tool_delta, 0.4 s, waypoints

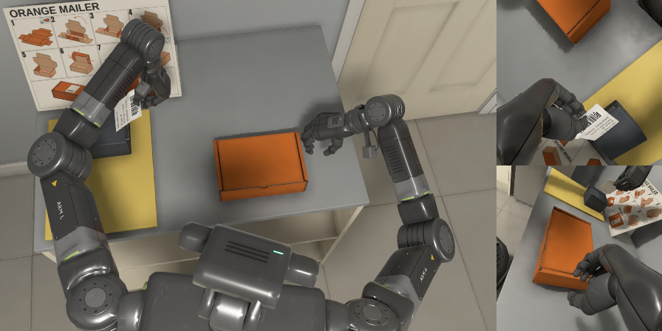R 210 1118 556, -6 100 -7, -98 -5 19, 25, tips 15 27 124, 21 67 125, 4 67 125, -12 68 122, -27 70 109. L -246 1048 652, -64 77 -4, -76 -64 -5, 0, tips 15 -41 124, 21 -53 125, 4 -50 126, -13 -47 122, -28 -49 109. Base. Camera 2048, 2 91 42, 100 -2 0

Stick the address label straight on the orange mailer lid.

R490515505503499490501t500500500i500500500m500500500r500500500l500500500 L550441434500468538500t501489496i499507497m500506497r500499500l500500500 B500500500
